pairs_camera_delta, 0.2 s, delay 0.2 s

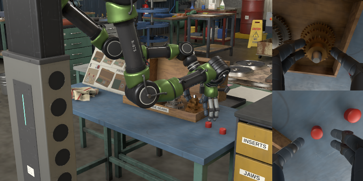R 317 107 1530, 1 96 27, 18 26 -95, 49, tips 0 -34 145, 12 32 146, -12 32 147. L 282 41 1690, 0 95 30, 79 19 -59, 46, tips 0 33 145, 12 -30 147, -12 -31 147. Base. Camera 600, -1 -96 -29

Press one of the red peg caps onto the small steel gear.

R: position x=+1 y=+31 z=+10 rotation rx=+0.0 ry=+0.1 rz=-0.2 grip=-16 thumb thumb_x=+0 thumb_y=+11 thumb_z=-2 index index_x=+0 index_y=-9 index_z=-1 middle middle_x=+0 middle_y=-9 middle_z=-2 | L: position x=-17 y=-63 z=-13 rotation rx=-0.1 ry=-1.5 rz=-0.4 grip=+9 thumb thumb_x=+0 thumb_y=+5 thumb_z=+0 index index_x=+0 index_y=-5 index_z=+0 middle middle_x=+0 middle_y=-5 middle_z=+0 | base forward=+0 left=+0 turn_left=+0.0
